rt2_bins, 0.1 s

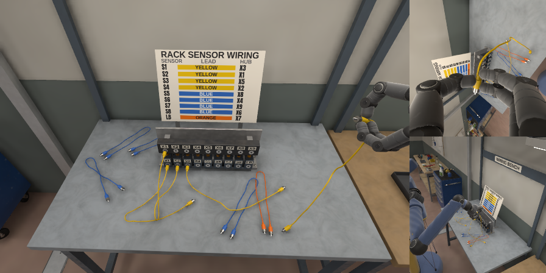R 554 -640 509, 63 29 -72, -75 2 -66, 5, tips 0 -15 157, 15 12 160, -15 14 160. Base. Camera 157 -264 853, 72 -1 -70, -2 -100 0

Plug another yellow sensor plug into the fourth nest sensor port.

0 128 127 142 133 124 129 255 128 128 128 128 128 128 128 128 128 128 128 128
